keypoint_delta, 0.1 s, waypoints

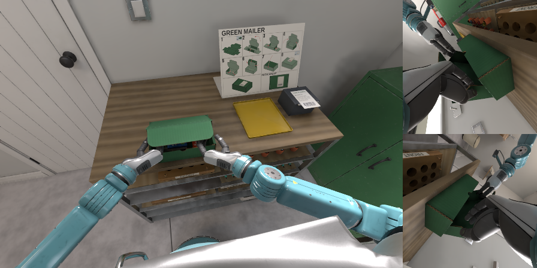R 34 440 320, -13 18 98, -99 0 -13, 23, tips 15 28 124, 21 65 125, 4 65 125. L -170 443 318, -19 16 97, -98 1 -20, 0, tips 16 -40 122, 21 -52 125, 4 -53 123. Base. Camera 546, 0 79 61, 100 0 0

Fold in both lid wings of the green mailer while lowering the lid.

R533486496520527497480514494t500488500i500512500m500512500 L501501502497505499497505499t503473487i498523487m501505498 B500500500
